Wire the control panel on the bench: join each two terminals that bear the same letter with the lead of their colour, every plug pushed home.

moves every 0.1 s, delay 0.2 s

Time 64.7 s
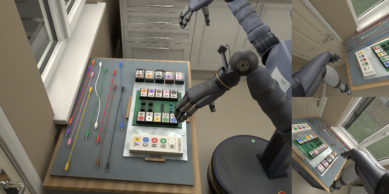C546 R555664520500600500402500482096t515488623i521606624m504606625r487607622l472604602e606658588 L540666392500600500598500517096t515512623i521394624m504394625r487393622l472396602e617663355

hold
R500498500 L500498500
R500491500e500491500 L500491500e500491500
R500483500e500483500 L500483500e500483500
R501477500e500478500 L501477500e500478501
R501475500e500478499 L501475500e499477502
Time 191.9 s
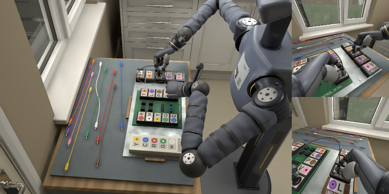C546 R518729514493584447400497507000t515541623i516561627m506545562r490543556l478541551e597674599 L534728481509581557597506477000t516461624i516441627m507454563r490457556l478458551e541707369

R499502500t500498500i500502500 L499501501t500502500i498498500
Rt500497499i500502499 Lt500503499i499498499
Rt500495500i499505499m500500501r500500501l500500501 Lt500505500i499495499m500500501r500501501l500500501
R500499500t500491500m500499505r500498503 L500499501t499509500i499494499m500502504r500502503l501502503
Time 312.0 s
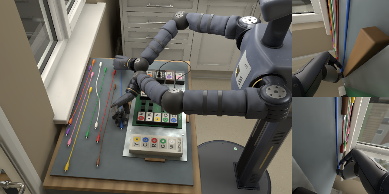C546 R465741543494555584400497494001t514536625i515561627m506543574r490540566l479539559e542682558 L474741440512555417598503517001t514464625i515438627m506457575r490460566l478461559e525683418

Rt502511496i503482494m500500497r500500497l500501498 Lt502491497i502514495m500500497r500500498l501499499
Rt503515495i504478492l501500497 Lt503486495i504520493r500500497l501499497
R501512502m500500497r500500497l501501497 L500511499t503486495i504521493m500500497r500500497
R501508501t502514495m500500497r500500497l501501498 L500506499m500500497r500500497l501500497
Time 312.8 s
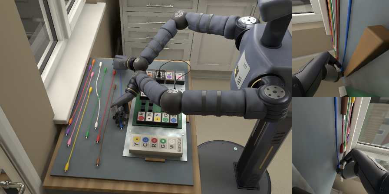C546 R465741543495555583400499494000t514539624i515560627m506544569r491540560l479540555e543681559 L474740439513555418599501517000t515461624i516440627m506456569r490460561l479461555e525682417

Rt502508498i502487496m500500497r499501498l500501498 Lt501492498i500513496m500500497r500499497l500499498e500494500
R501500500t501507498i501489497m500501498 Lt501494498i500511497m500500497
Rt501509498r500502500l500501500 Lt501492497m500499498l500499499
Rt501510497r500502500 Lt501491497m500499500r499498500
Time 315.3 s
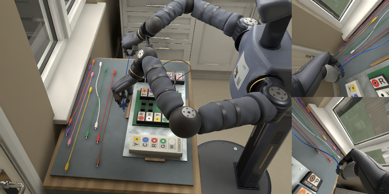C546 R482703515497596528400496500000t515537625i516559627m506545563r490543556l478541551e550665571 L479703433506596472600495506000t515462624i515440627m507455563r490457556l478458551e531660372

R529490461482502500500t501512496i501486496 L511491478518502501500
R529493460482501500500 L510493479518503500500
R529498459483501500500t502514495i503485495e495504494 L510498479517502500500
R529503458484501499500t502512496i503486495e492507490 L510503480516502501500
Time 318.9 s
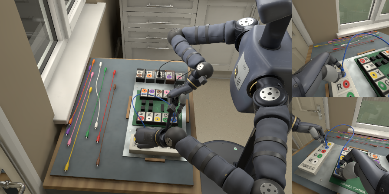C546 R532726441492585447400495507000t515538624i515559627m506545562r490543556l478541551e538695542 L501726412502585553600502493000t515462624i515440627m507455563r490457556l478458551e581678327

R500504500 L500504500
R500503500 Lt501486495
Rt501514495i503483495 L500502500500500500500t501484494i503516494
Rt500516494i503481494 Lt501482493i503518493
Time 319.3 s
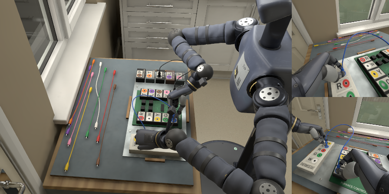C546 R532728441492585447400495507000t515538624i515559627m506545562r490543556l478541551e538697542 L501727412501585553600503493000t515462624i515441627m507455563r490457556l478458551e581678327

Rt501519492i504479492 L500502500t501481492i503520492
Rt501520491i504477491 Lt502479492i504522492
R500502500t502523490i504474489 L500502500t502477490i505524490
R500503500 L500504500
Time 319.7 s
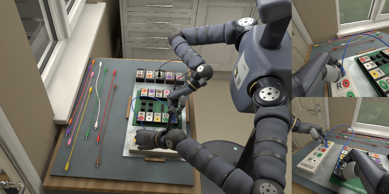C546 R532728441492584447400495507000t515538624i516559627m506545562r490543556l478541551e539697542 L501728412501585553600503493000t515461624i515441626m507455563r490457556l478458551e581678327

R500505500 L500506499i504525490
R501508501 L501507499
R501509501 L501508499
L501508500
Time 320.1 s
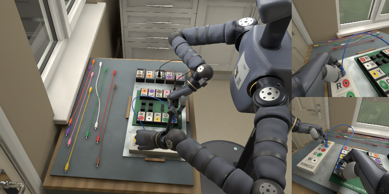C546 R532728441492584447400495507000t515539624i517559627m506545562r490543556l478541551e539697542 L501728412501584554600504493000t515460624i515440626m507455563r490457556l478458551e581678327

hold
hold
hold
hold
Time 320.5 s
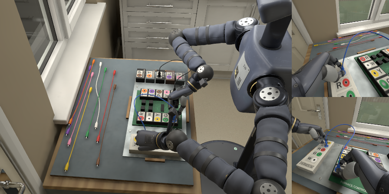C546 R532729442491584447400494508000t515539624i517559627m506545562r490543556l478541551e539698542 L502729412501584554600504493000t516460624i518440627m507455563r490457556l478458551e581679327

R500505499 L500504499
R500503499t502517494i502481493 L500503499t500484494i501520493
R500502499t501506498i501493498 L499502500t500494498i500507498
Rt500499500i500501500 Lt501501500i501499500
R499502500t500498500i500502500 L500502500t500502500i501498500
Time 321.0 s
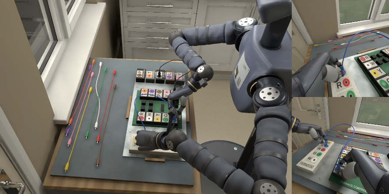C546 R532729441491584447400494507000t515539624i517559627m506545562r490543556l478541551e539698542 L501728412501584554600504493000t516460624i517440627m507455563r490457556l478458551e582679327

Rt500497500i500502500 Lt500503500i500497500
Rt500496500i500503500 Lt500504500i500497500
Rt501492500i499506499m500499505r500498503l500499501 L500499500t500507500i499497499m500501505r500502503l500502504
R501498503t500494500i498503498m500499504r500497504l501498505e500496503 L500498497i499499499m500502507r500501503l500501503
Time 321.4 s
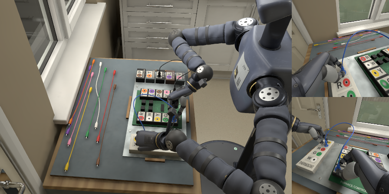C546 R532729441492585447400495507002t515536624i517562627m506545562r490543556l478541551e539698542 L501729411501585553600503493002t516463624i517437627m507455563r490457556l478458551e581679327

R502498508t500497500m500499507r500498507l500499504e501495508 L499498492i498501499m500502507r500502506l501502505
R502497513i499499499m500500504l500499503e503495513 L499497487m500500506r500501504l501500503
R502496515501499500500r500499503l500500502 L499496485499501500500t499501500l500500503
R501495514504496501500m500500502r500500502 L499495486496504502500r500500502l500500502
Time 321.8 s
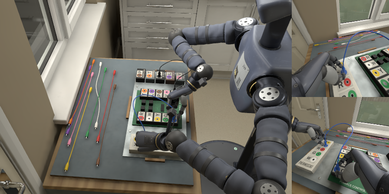C546 R532729443492585447400495507010t515529624i515565626m506543567r490540561l478540555e539697544 L501728410501585553600503493008t516469624i516435626m507457570r490458560l478460555e582678327

R501495511507493501500i500499500m500500502r500500502l501500502 L499495490493508503500m499500501r500500502
R500494508509490501500m500500502 L499494492491510503500r500500502l501500501
R499494506511488501500i500499500m500500502r500500502l500500502 L498494494489512503500m500500501r500500502l501500501
R499493505512488502500m500500502l500500502 L498494495489513504500
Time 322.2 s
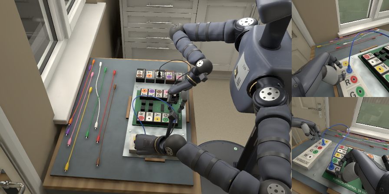C546 R533727449494587452400494501010t515529624i515565625m506543571r490540564l478539557e540693550 L501727404503588548599505486009t515470624i515436626m506457573r490459564l478460558e585676326

R499493505512488502500m500500502e496475500 L498494496489512504500l500501501
R499494505512488502500e496473501 L499494496488512504500
R499494505512488502500e497476501 L499494496488513504500
R500494505512487501500 L499495495489513504500
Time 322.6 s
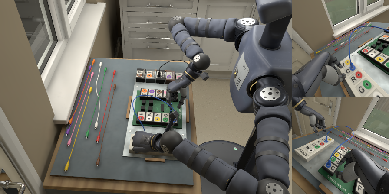C546 R533724452499594467402493482009t515529624i515564625m507543573r490540566l478539560e539683551 L500724401505594533594506468009t515470624i515436626m507457574r490459566l479461559e583676326

R500494505512487501500 L499494495489512504500
R500494505512488502500 L499495495488512504500
R500494505512489502500 L499495496489512504500
R500496504509491501500 L499496497491509503500
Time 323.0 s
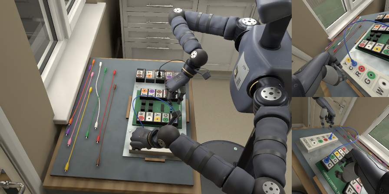C546 R532722455501599485407495463009t515529624i515564625m507543574r490540566l479539560e538673551 L500722398504599515586504449009t515470624i515436626m507457574r490459566l478461559e580676327

R500497503506493501500 L500497498494506502500
L500498499497504501500
R500499501501499500500
R500500500
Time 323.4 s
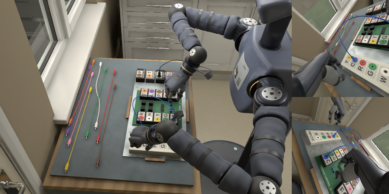C546 R532720457500600499413499450009t515529624i515564625m507543574r490540566l479539560e537668550 L499720396500600501578501437009t515470624i515436626m507457574r490459566l478461559e578676328

hold
hold
Lt500505501i500494501m499500504
Lt500517503i501481502m499497520
Lt500531502i504469501m498476542
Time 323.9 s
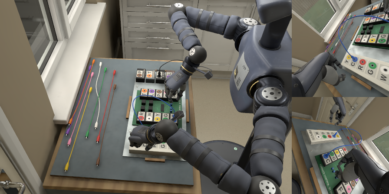C546 R532720457500600500414500449009t515529624i515564625m507543574r490540566l479539560e537667550 L499720396500600500577500436009t515470624i515436626m507457574r490459566l478461559e578676328

Lt500535498i507470498m497444544
Lt501525496i506478496m501448527
Li505489497m502463507
Lm502484500
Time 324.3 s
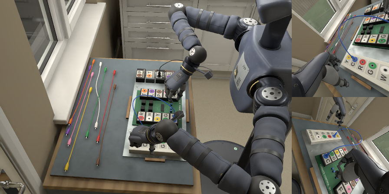C546 R532720457500600500414500449009t515529624i515564625m507543574r490540566l479539560e537667550 L499720396500600500577500436066t515500626i519405627m504432618r490459566l478461559e578676328

hold
hold
Rt500496501i500506501m499500504
Rt500483503i501519503m499502520
